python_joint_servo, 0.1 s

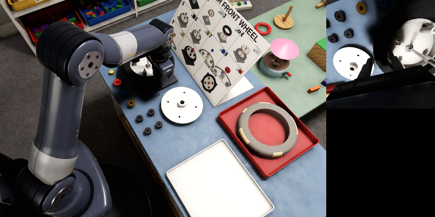R joints -24 42 76 0 63 23, 519 209 74, -1 0 -100, -2 100 0, 50. Torso joints 412. Base. Camera 249 -266 843, 24 41 -88, 86 -51 0
arm.servo_j([-0.426, 0.730, 1.318, 0.002, 1.103, 0.401])
arm.gripper.move(0.050)
torso.move(0.412)
base.move(0.000, 0.000, 0.000)

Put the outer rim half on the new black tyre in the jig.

arm.servo_j([-0.427, 0.725, 1.314, 0.002, 1.112, 0.402])
